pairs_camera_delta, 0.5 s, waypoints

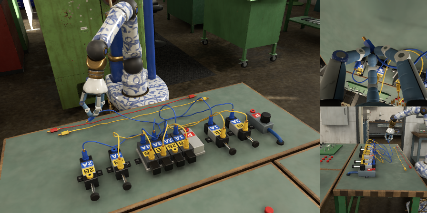R -260 29 1053, -11 95 30, 99 10 5, 7, tips 0 -16 146, 12 3 145, -5 0 142. Base. Camera 701, -3 -85 -53

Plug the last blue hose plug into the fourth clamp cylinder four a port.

position x=+52 y=+11 z=-79 rotation rx=-1.4 ry=+22.9 rz=-13.2 grip=-7 thumb thumb_x=+0 thumb_y=+0 thumb_z=+0 index index_x=-13 index_y=-2 index_z=-6 middle middle_x=+15 middle_y=-2 middle_z=-10 | base forward=+0 left=+0 turn_left=+0.0
